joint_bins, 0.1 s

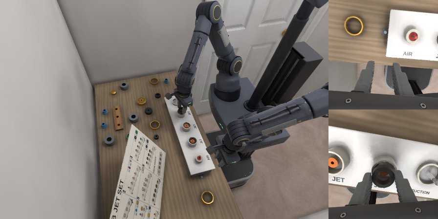R joints -20 31 9 112 -29 50 35, 380 -57 941, 0 0 -100, 26 -97 0, 36. L joints -30 -4 -36 123 -26 56 7, 332 297 1007, 9 0 -100, 0 -100 0, 29. Torso joints 515. Base. Camera 648 570 1812, -16 -59 -79, -97 25 0

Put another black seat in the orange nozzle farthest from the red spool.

128 129 128 128 127 127 128 0 128 128 128 128 128 128 128 66 128 128 128 128
